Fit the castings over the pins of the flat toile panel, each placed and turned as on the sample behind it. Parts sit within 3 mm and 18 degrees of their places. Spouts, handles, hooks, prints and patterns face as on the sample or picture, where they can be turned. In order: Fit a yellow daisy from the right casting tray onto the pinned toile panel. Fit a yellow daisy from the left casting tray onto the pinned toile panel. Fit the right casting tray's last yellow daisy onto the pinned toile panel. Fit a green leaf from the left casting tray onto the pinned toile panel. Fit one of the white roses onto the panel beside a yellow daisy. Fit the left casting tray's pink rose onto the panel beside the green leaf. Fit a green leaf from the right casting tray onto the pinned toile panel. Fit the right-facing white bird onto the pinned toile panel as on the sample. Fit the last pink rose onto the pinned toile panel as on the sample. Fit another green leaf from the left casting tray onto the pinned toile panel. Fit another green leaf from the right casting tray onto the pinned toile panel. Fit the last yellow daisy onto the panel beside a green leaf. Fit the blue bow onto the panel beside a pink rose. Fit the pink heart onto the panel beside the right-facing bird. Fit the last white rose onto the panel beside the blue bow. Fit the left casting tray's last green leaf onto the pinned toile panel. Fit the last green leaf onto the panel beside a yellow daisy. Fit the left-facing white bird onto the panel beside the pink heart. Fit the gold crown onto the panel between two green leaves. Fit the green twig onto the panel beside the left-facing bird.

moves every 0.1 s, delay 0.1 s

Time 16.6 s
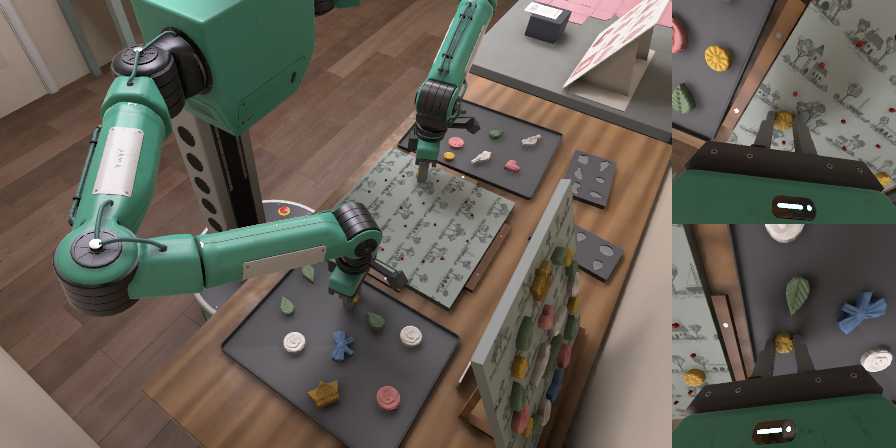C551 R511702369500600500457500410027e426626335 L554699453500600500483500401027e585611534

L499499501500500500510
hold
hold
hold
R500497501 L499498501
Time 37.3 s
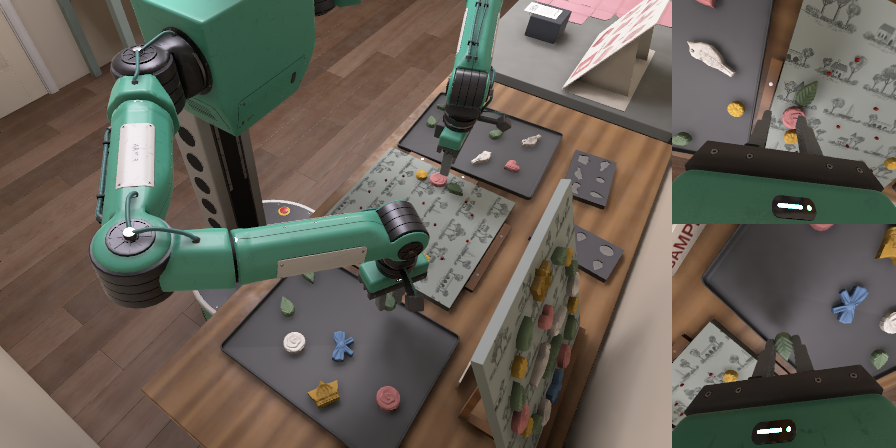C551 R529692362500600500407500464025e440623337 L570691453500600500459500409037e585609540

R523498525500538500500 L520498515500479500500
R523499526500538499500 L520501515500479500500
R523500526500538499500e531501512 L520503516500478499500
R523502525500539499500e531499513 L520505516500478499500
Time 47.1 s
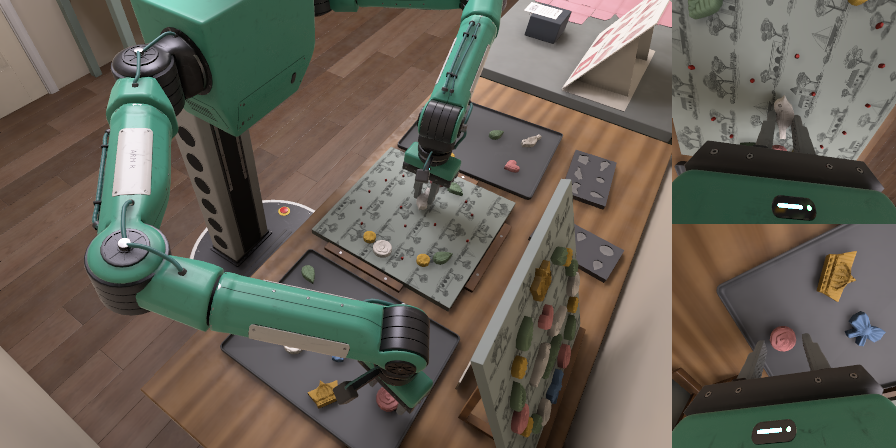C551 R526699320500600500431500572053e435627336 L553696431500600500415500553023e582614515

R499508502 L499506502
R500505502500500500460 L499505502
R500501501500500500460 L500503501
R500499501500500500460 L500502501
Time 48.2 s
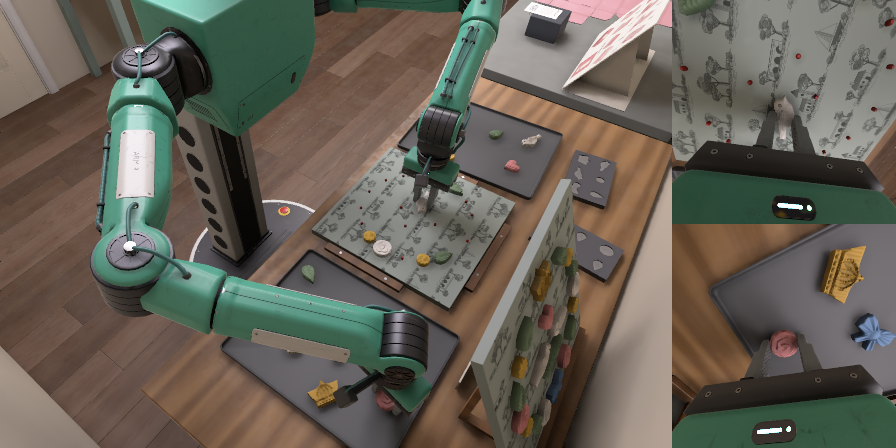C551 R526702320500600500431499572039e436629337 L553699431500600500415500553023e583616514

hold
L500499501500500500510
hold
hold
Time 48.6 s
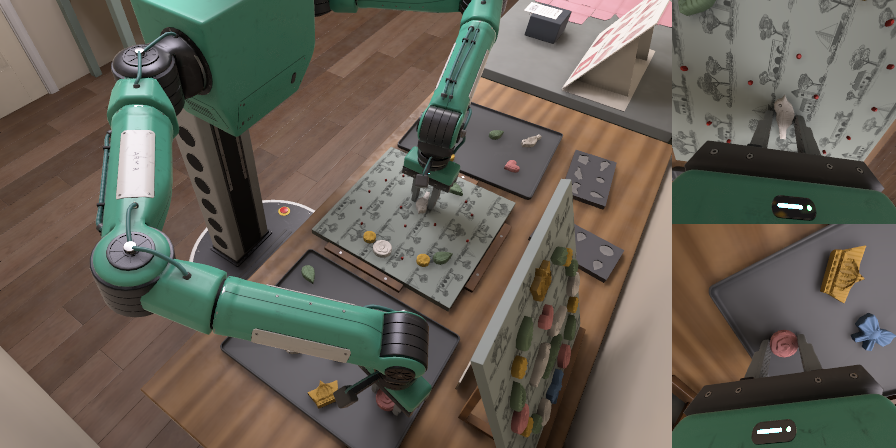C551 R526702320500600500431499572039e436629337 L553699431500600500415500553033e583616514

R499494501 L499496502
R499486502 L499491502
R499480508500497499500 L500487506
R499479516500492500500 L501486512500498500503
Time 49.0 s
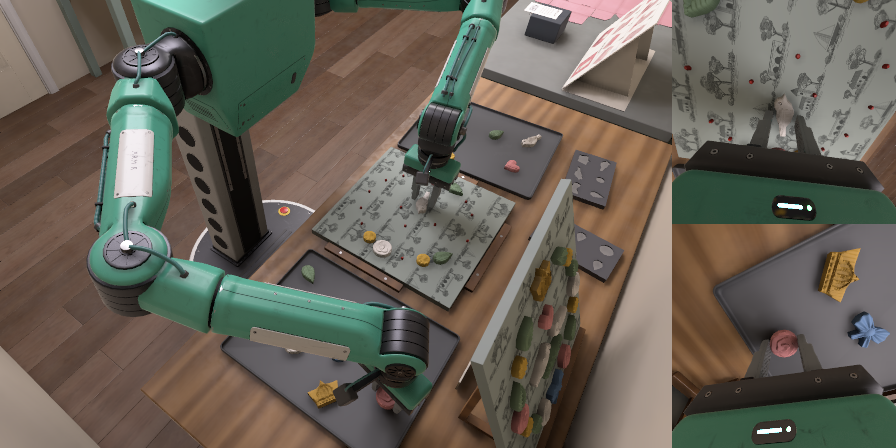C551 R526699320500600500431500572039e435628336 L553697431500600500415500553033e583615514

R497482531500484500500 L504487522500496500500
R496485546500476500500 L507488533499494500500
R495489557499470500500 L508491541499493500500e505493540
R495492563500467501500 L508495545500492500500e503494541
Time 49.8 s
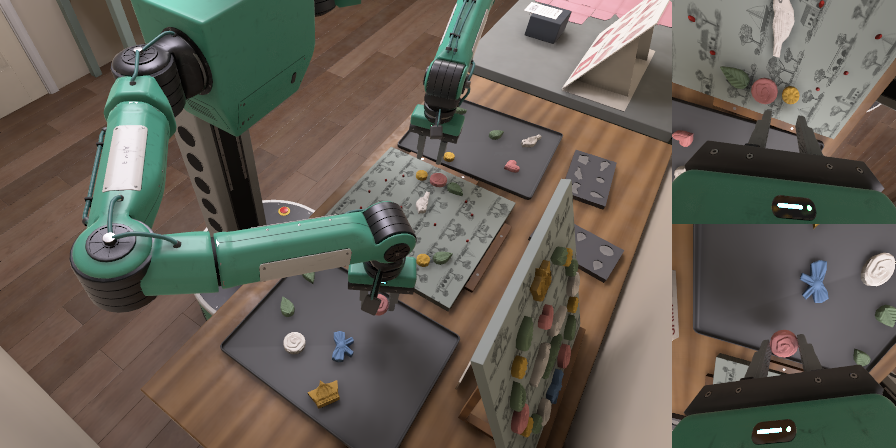C551 R522691362500600500400500501039e432624336 L559691461500600500407500537036e585611544

R495499566500465500500 L509499547500492500500e491501547
R494499565500466501500 L509500546501492500500
R494500564500466501500 L508502545501492500500
R495500565501466500500 L508503545500492500500
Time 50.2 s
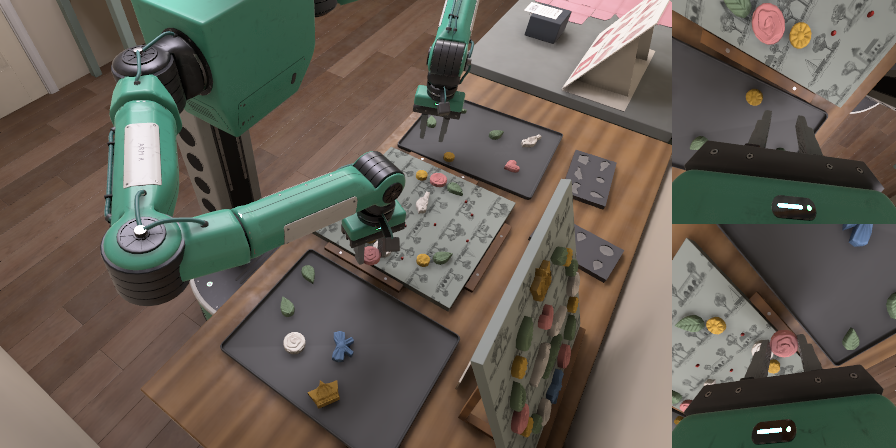C551 R519691390500600499413500451039e441624338 L562691481500600500403500525036e581611566

R495503564501466500500 L508506545500492500500
R495507562500467500500e541505516 L508509544501493500500e480508543
R495509553500471500500e538502516 L507508538501494500500e481505535
R495507542501477500500e530503515 L505504530500495500500
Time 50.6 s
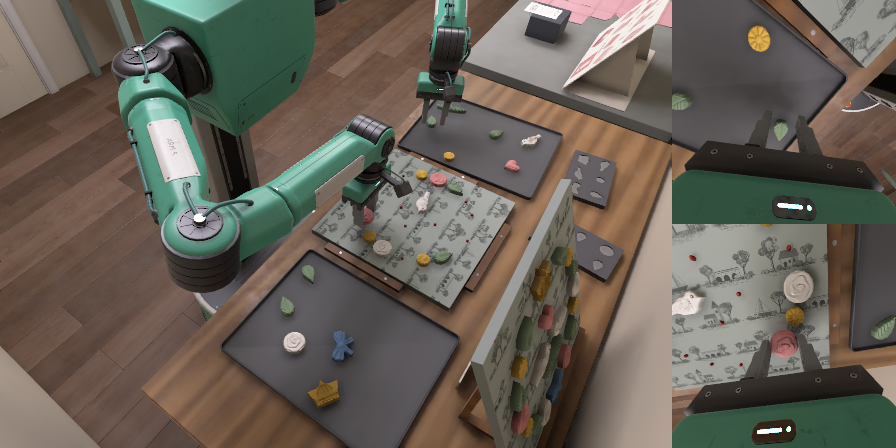C551 R517693417500600499447500415039e457625344 L566694500500600500401500514036e572616587

R496503527501485500500 L503501519500496499500
R498500514500493500500 L501500509
R499500505500497500500 L499499503
hold
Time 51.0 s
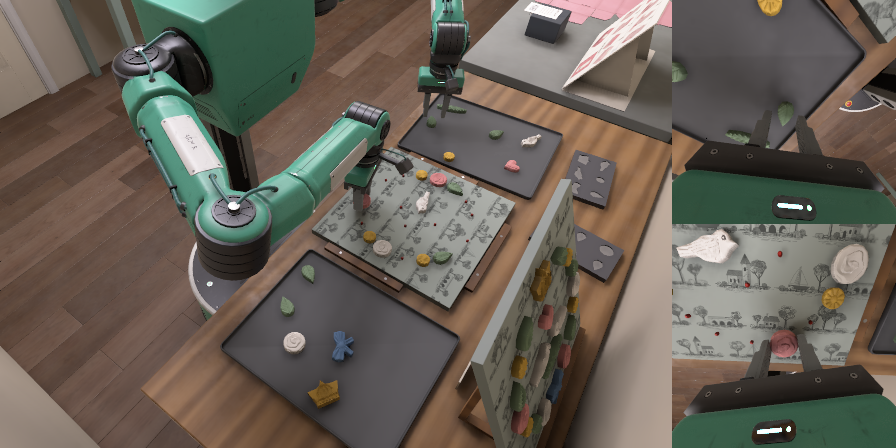C551 R516694427500600500465500406039e467626349 L567695507500600499400500510036e566618597

hold
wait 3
R498499499 L498499498
R497500498
hold
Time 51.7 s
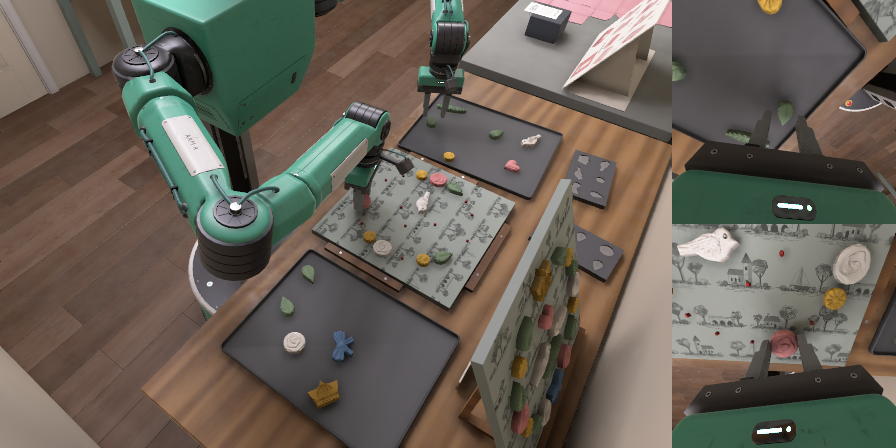C551 R516695427500600500465500406039e467626349 L567695507500600500400500510036e566618597

hold
R499499500
hold
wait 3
R498499500500503500500 L498504499
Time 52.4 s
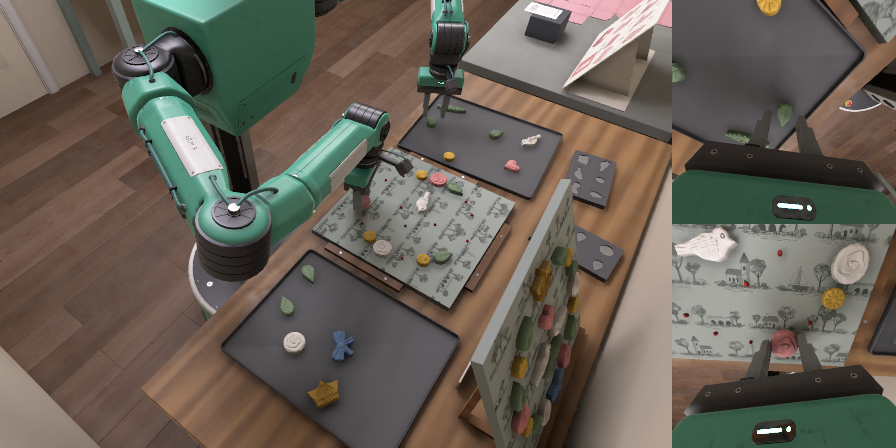C551 R516695427500600500465500406039e467626349 L567695507500600500400500510036e566618597

R498500499500506500500 L498510499
R498503499500507500500 L498512499
R499506499500506500500 L498511499
R499507500500504500500 L499509500
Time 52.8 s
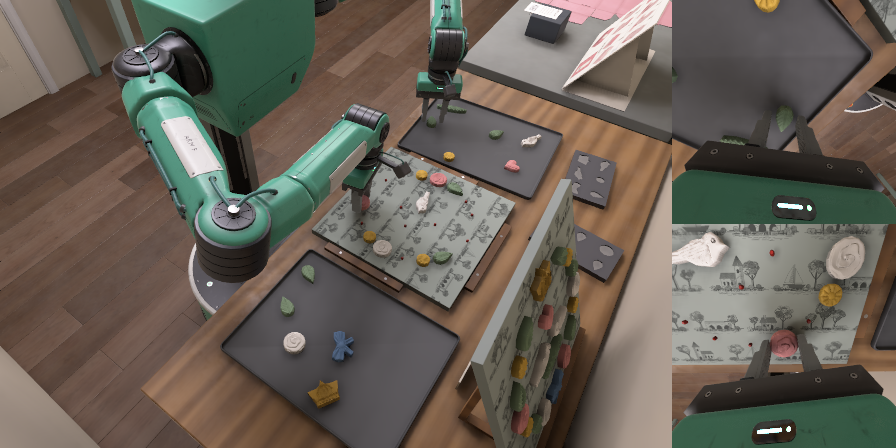C551 R515696427500600500458500409039e467627349 L566699507500600500400500510036e567619596

R498507500 L499506500500500500464
R498506500
R499504500
R499504500
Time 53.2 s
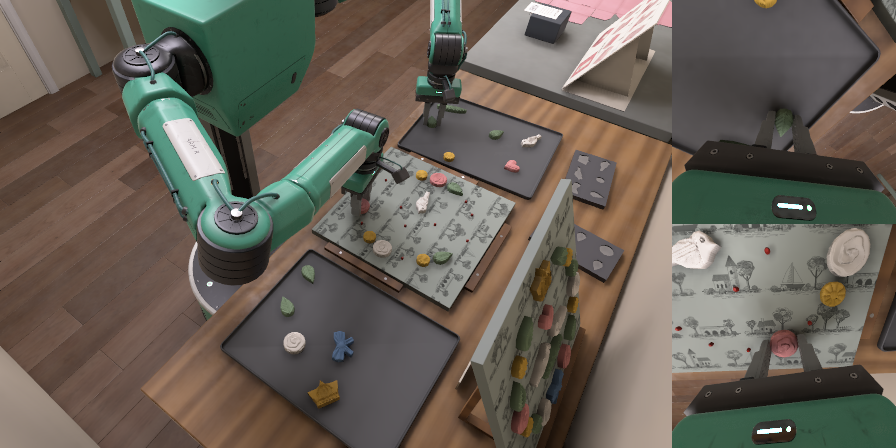C551 R515699427500600500456500410039e467629349 L566702507500600500400500510025e567619595

hold
R499501500
hold
hold
R499499500
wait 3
R499499500500500500510
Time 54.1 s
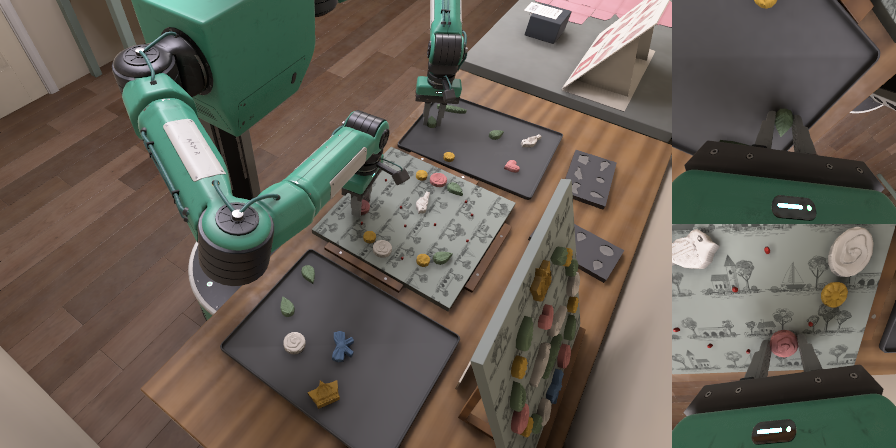C551 R515699427500600500456500410039e467629349 L566702507500600500400500510025e567619595

hold
hold
hold
R498498500 L499497500
R498493500 L499490500
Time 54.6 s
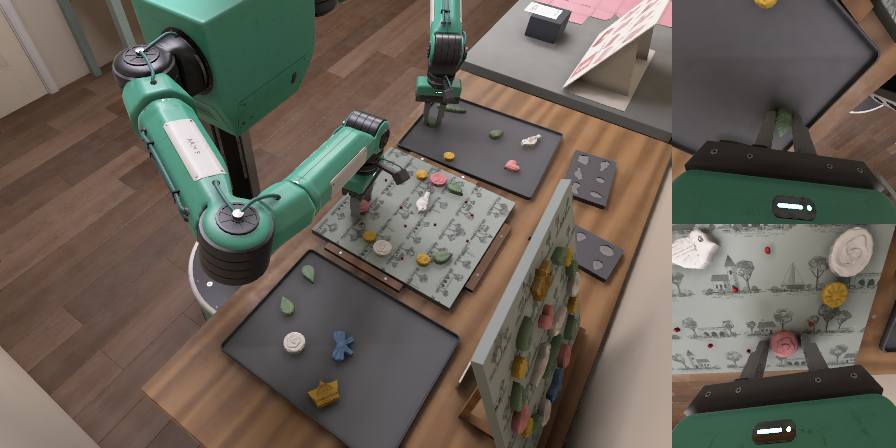C551 R515699427499600500456500410049e467629349 L566702507500600500400500510025e567619595

R497488498500501499500 L497483497500502500500
R494486492500503499500 L494480491500506500500
R488486484500507500489 L490482481500513500500
R482488474500512500500 L484484468500522500500
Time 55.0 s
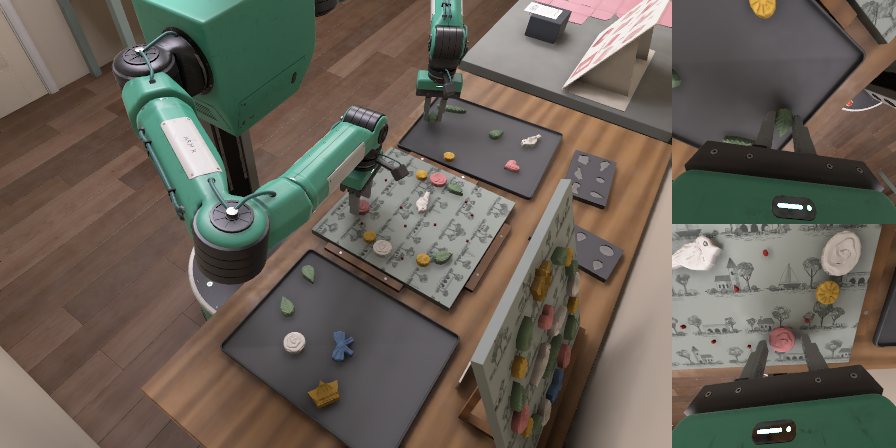C551 R514695426500600500454500411049e465627348 L566696505500600500401500513025e568618595

R477490465500515500500 L479487457501529500500e527486450
R473494460500517500500 L476492450500534500500e527484439
R471497459500519500500 L474496448500536500500
R471501459500519500500 L474499448500537500500
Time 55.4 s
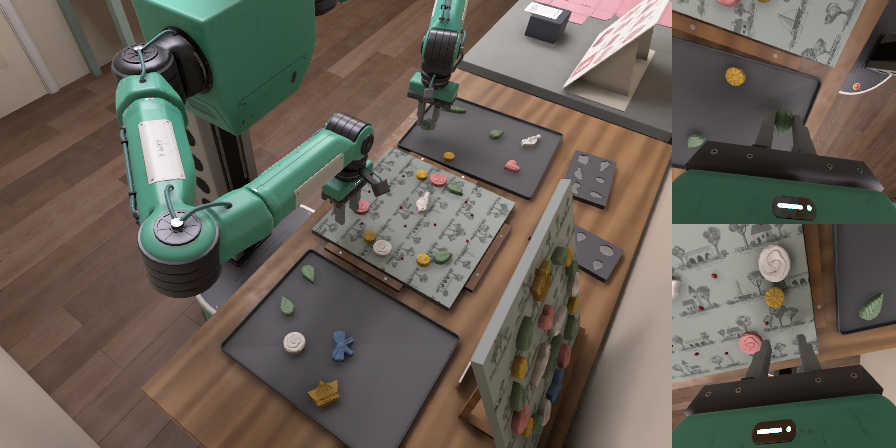C551 R506691412500600500436500423038e448625340 L558691488500600500414500552025e578612575

R472504459500519500500 L475501448499536500500
R472510460500519500500e446502493 L475505450499535500500e509500434
R474511463500517500500e451501497 L477508455499532500500e504501440
R478508470500514500500 L482506462499527500500
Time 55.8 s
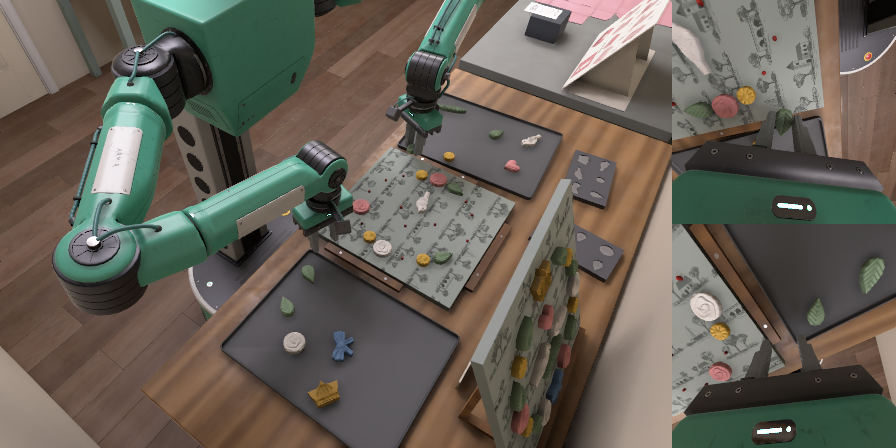C551 R494693394500600500417500444038e424625335 L548692466500600501453499588025e584611546

R485504479499510500500 L487503473499519500500
R492501489499506500500 L492501486499511500500
R496500496 L497500495500505500500
hold
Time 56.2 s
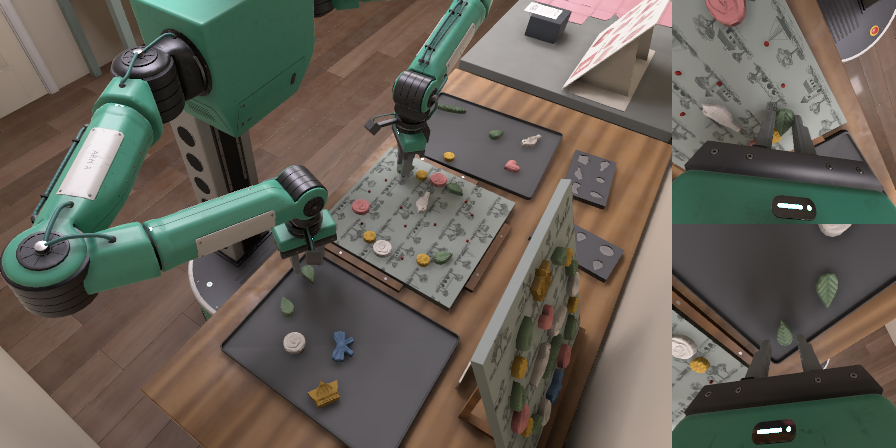C551 R488696384500600500409500458038e410626334 L542694453500600500482500598025e585612530

hold
R500499501
hold
L499500501
hold
R500499502
R501499502
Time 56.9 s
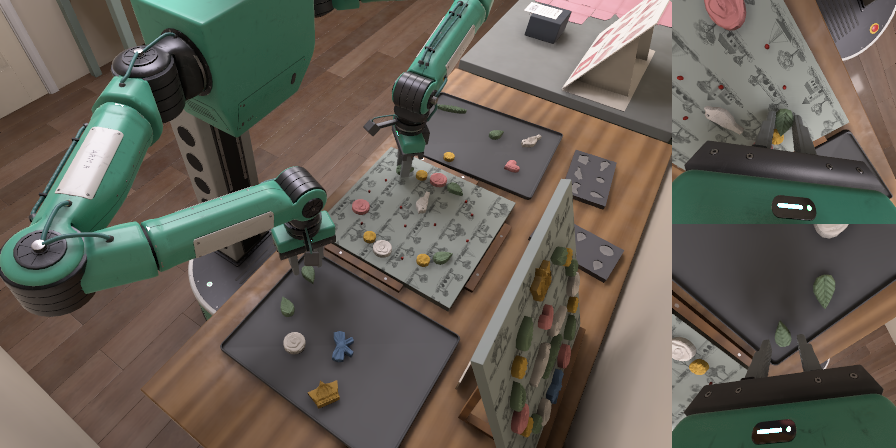C551 R487696383500600500409500459038e409626334 L542694452500600500483500599025e585612529

hold
hold
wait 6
L500499502
L501499503
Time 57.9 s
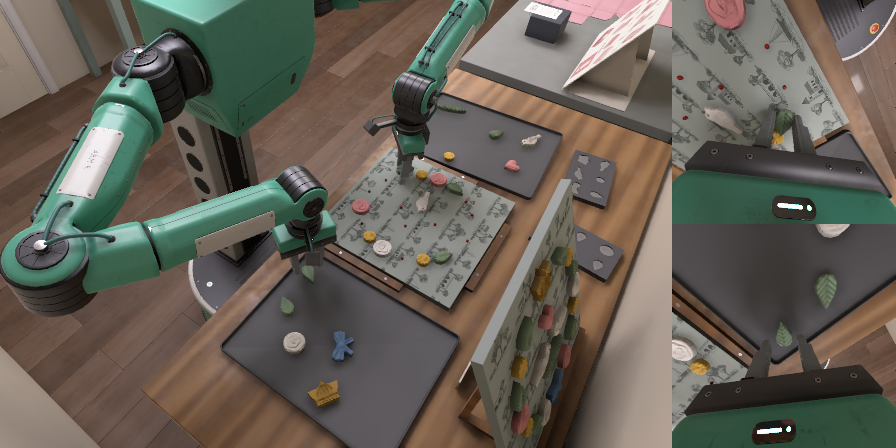C551 R488696384500600500409500459038e410626334 L542694452500600500483500599025e585612529

hold
hold
hold
R499504501 L500504501500501500500
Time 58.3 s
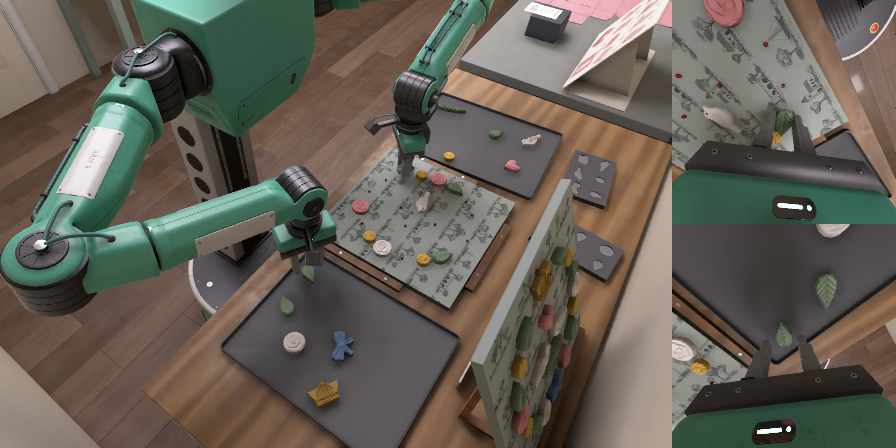C551 R488696384500600500409500459038e410626334 L543694453500600500483500599025e585612530

R499508501 L500507501
R499510501 L500508501
R499510501 L500507501499500500500
R499508501 L500506502
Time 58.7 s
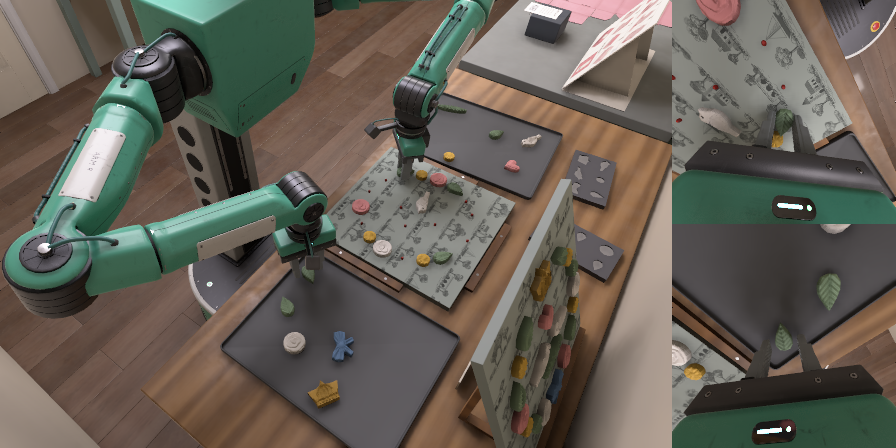C551 R488700384500600500409500459038e410627334 L543697453500600500484500599025e585613530

R500505501500500500462 L499505502
R500502501 L500505501
hold
L501501501
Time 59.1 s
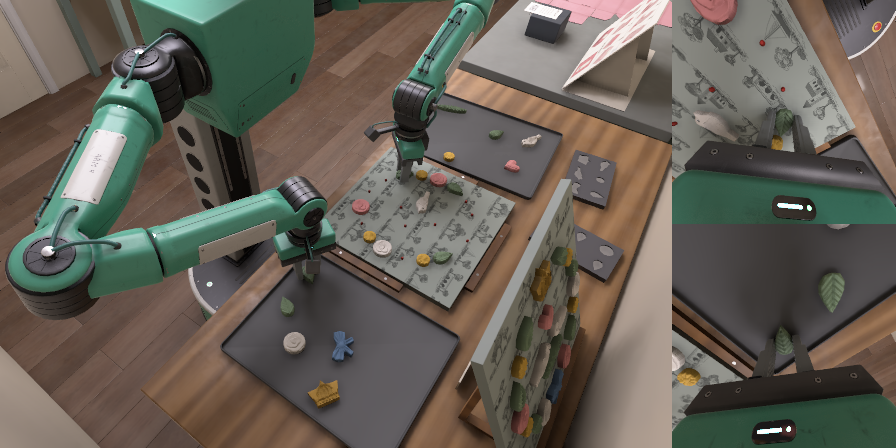C551 R487702384500600500409500459025e410629334 L543699453500600500484500599025e585615530

hold
hold
hold
hold
L500499501
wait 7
L500499501500500500510
hold
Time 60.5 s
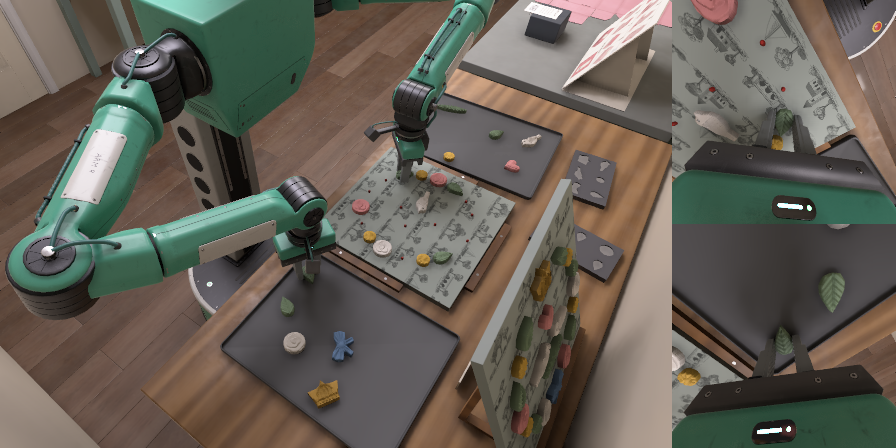C551 R487702384500600500409500459025e410629334 L543699453500600500484500599025e585615530

hold
hold
R500498501 L499498501
R500491501 L499494501
R501484503 L501490502500499500500
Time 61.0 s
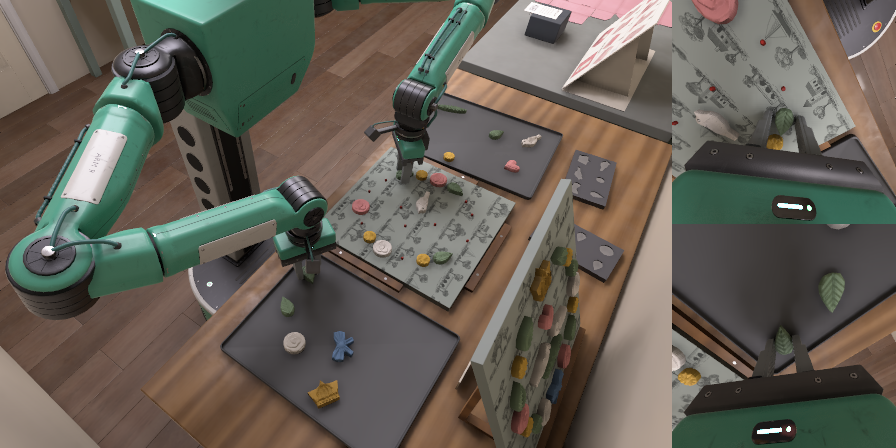C551 R488702384500600500409500459025e410629334 L543699453500600500484500599035e585615530

R504481507500501500500 L506487505500496500500
R510481514500503500500 L512486509500492500505
R520483523500505500500 L522488515500485500500
R527487532500506500500 L530491520500478500500
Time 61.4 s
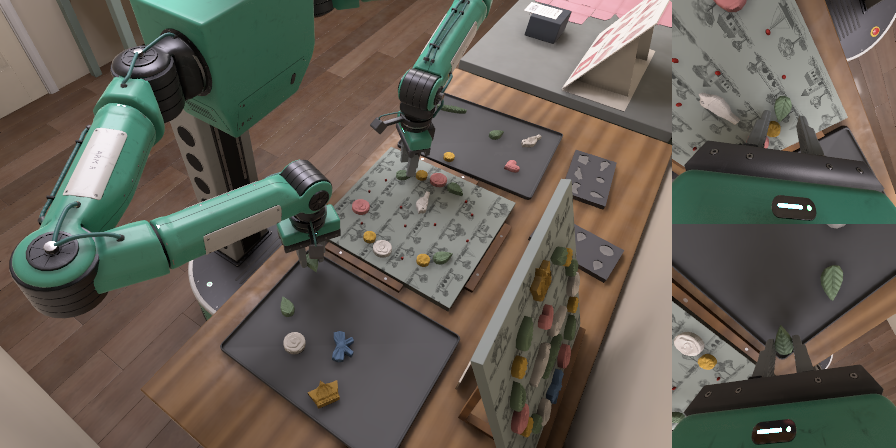C551 R491694387500600500408500461025e414626334 L546693455500600500476500597040e585612534

R532493538500507500500e558498505 L536495524500474500500e499499538
R534498540500507500500 L538500525500473500500e497499535
R534503539500507500500 L537505524500474500500
R531507537500507500500 L535508522500475500500
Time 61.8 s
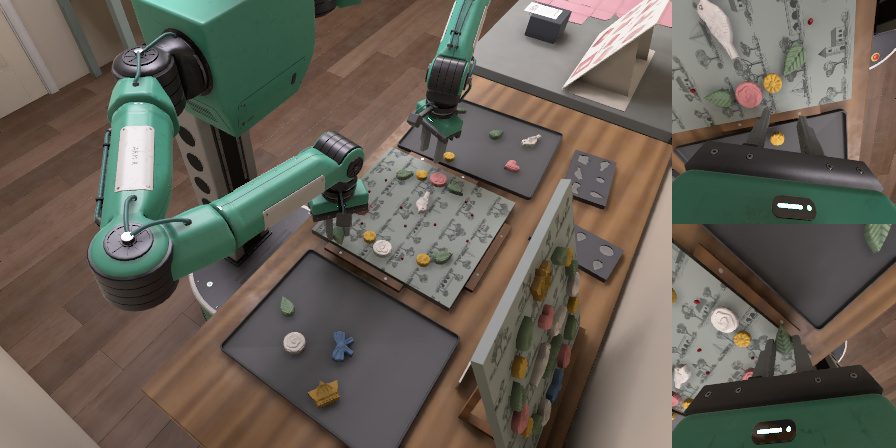C551 R504692403500600500404500471025e437626337 L562692465500600500441500581040e584611549

R525506531500506499500 L528508519500479500500
R519503523500504499500 L521505514500484499500
R511501513 L512501508500490499500
R504500506501501500500 L505499504
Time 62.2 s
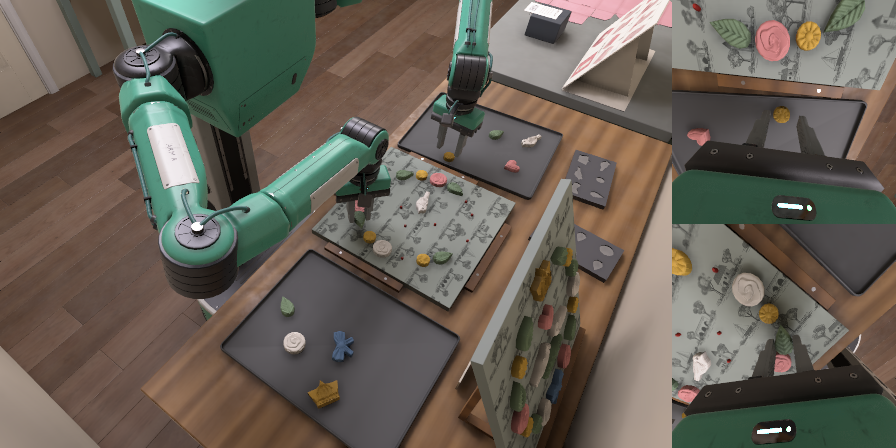C551 R515694415500600499402500478025e456628343 L573695473500600499421500561040e583614560

L501499501501499500500
hold
R499500500
hold
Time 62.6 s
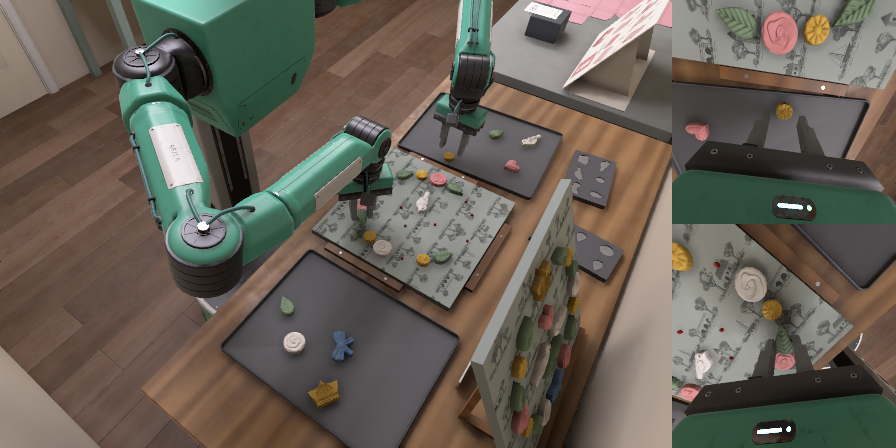C551 R515694416500600500402500479025e458629344 L574695473500600500419500559040e582614561

hold
hold
R498499499 L498499499
hold
hold
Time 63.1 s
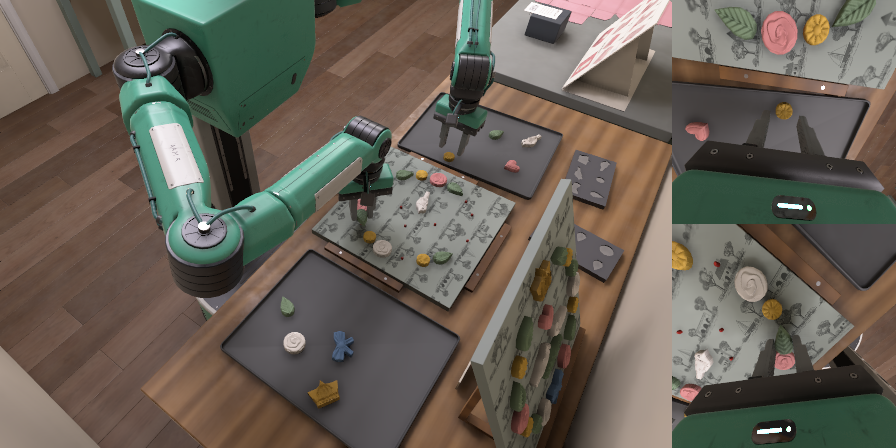C551 R515694416500600500402500479025e458629344 L574695473500600500419500559040e582614561

hold
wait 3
R499503501 L498504500
R499507501499501500500 L498510500
R499509501 L499512500
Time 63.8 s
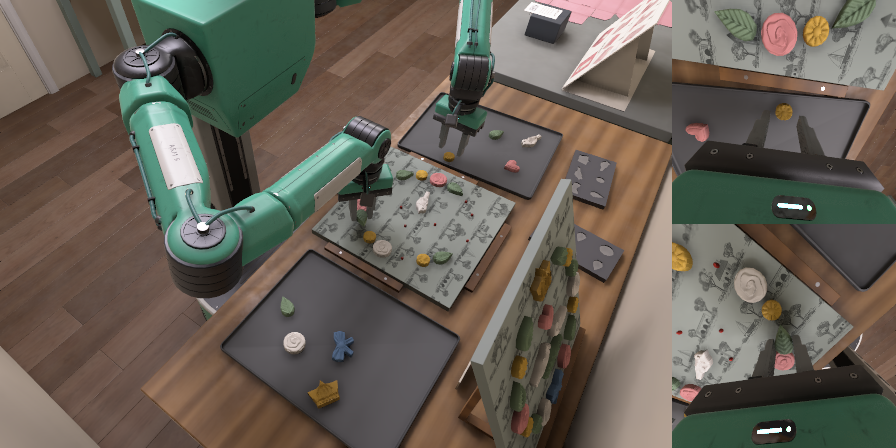C551 R515695416500600500402500479025e458629344 L574696473500600500419500559040e582615561

R499507500 L500511500
R499506500 L499508500
R499505500 L498505500499500500460e501501498
R499504501 L499502500
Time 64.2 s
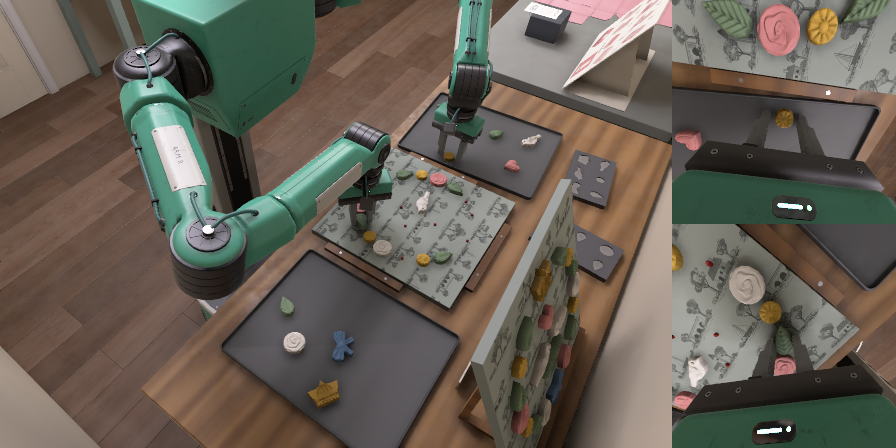C551 R515698416500600499402499480025e458631344 L574701473500600500419499559040e583617560

R499502501
hold
hold
hold
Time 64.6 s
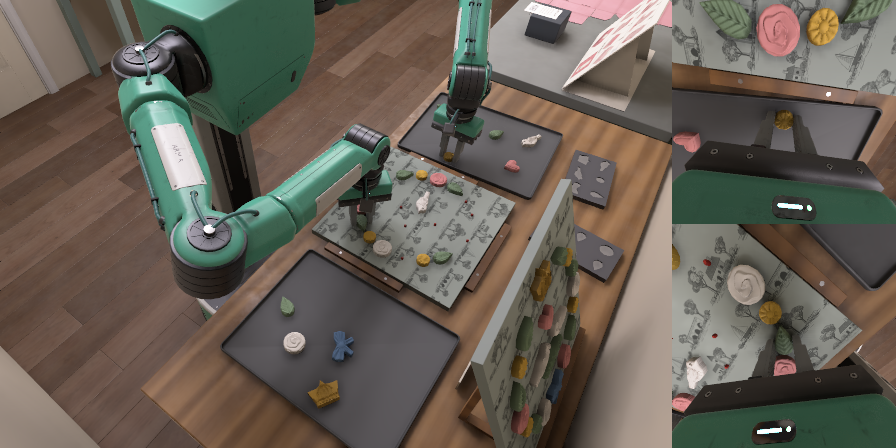C551 R515699416500600500402500480025e458631344 L574702473500600499419500559027e583617560

hold
R499499500
hold
hold
hold
R499499500500500500510
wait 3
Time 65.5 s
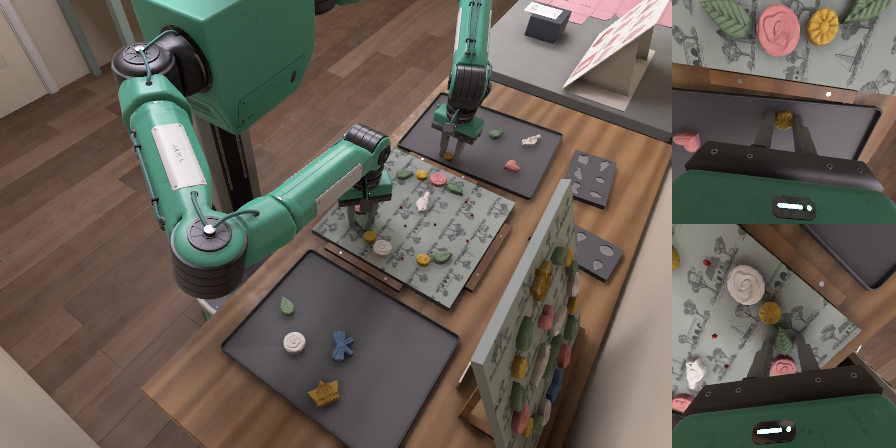C551 R515699416499600500402499480035e458631344 L574702473499600500419500559027e583617560

R499498501 L499498501
R499493501 L499491501
R498488498500500499500 L499483499500499499500
R497486490500501499500 L499479494500498499500
R495486479500502500514 L499481488501496500500
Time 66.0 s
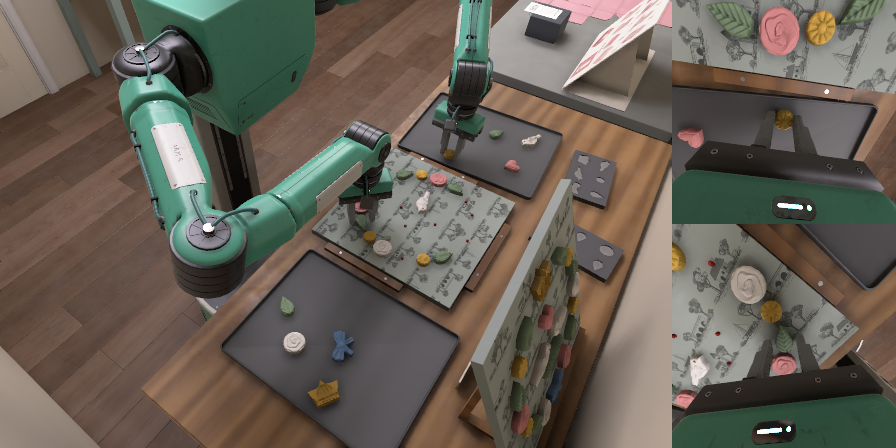C551 R515697416500600500402500480035e458630344 L574698473500600499419500559027e583615561

R494487464500504500500 L501484480501492500500
R493490451500505500500 L502487473500490500500
R491494444501505500500 L502491470500489500500
R490496442500505500500 L501496469500488500500e503496466
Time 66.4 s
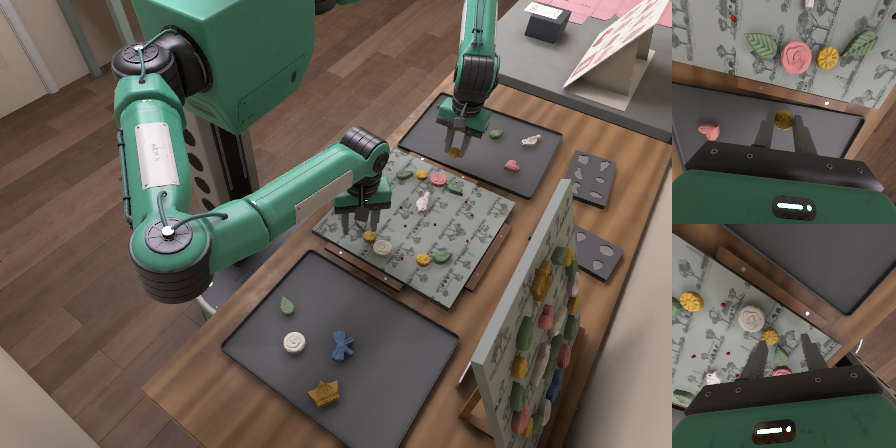C551 R514692402500600500401500485049e446626339 L575692465500600500413500550027e584613554

R490498441500506500500 L502499468499487500500
R491499442500506500500e466495495 L503501468499487500500
R491500442499506500500 L503504469500487500500
R491503442499506500500 L502505469500488499500
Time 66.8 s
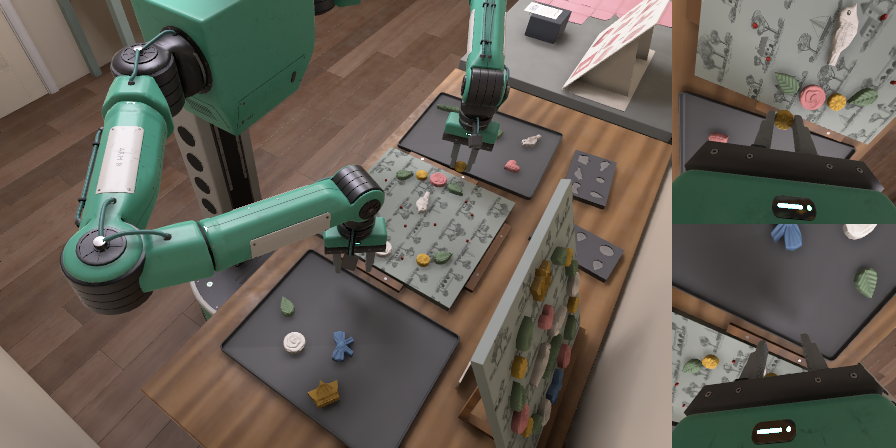C551 R510691376500600501400500493049e427625335 L576691451500600500406500533027e585612540

R491509444500506500500 L502505470499488499500
R492511449500505500500 L502504472499489500500
R493509458499504500500 L502502478500491500500
R495506470499503500500 L501501485500493500500
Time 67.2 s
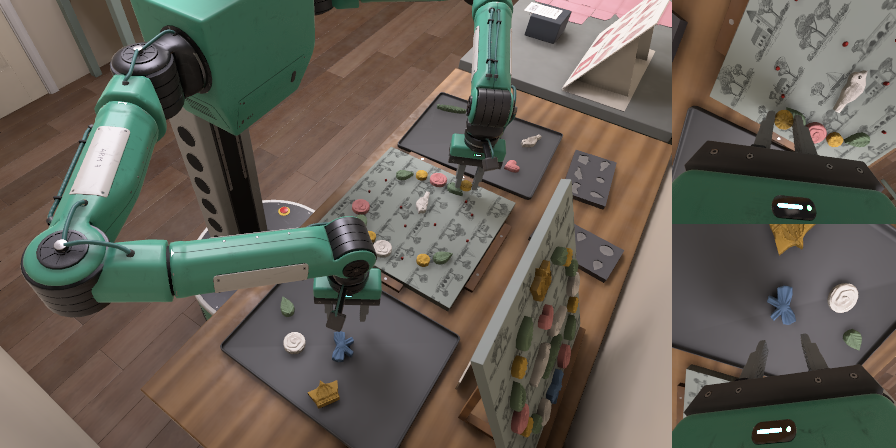C551 R508694352500600501400500502049e417626334 L578693438500600500401500516027e585614527

R497502484499502500500 L501500492
R499499494 L500499497499499500500
hold
hold
